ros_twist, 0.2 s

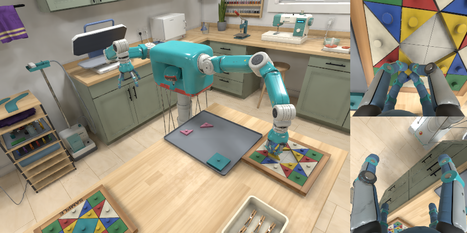R 418 -39 276, 0 0 -100, 0 100 0, 126, tips 0 -73 123, 72 0 123, 0 72 123, -72 0 123. L 236 784 57, 1 1 -100, -74 67 0, 10, tips 0 11 122, 11 0 123, 0 -13 122, -11 0 123. Base. Camera 1013 979 766, -56 -61 -56, -69 72 -10

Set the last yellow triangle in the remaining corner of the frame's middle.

right_twist: {linear: {x: 0.000, y: 0.000, z: 0.000}, angular: {x: 0.00, y: 0.00, z: 0.00}}
right_gripper: {position: 0.126}
right_thumb: {thumb_x: 0.000, thumb_y: 0.000, thumb_z: 0.000}
right_index: {index_x: 0.000, index_y: 0.000, index_z: 0.000}
right_middle: {middle_x: 0.000, middle_y: 0.000, middle_z: 0.000}
right_ring: {ring_x: 0.000, ring_y: 0.000, ring_z: 0.000}
left_twist: {linear: {x: 0.002, y: 0.001, z: -0.012}, angular: {x: 0.02, y: 0.05, z: -0.02}}
left_gripper: {position: 0.000}
left_thumb: {thumb_x: 0.000, thumb_y: 0.000, thumb_z: 0.000}
left_index: {index_x: 0.000, index_y: 0.000, index_z: 0.000}
left_middle: {middle_x: 0.000, middle_y: 0.000, middle_z: 0.000}
left_ring: {ring_x: 0.000, ring_y: 0.000, ring_z: 0.000}
cmd_vel: {linear: {x: 0.000, y: 0.000}, angular: {z: 0.00}}
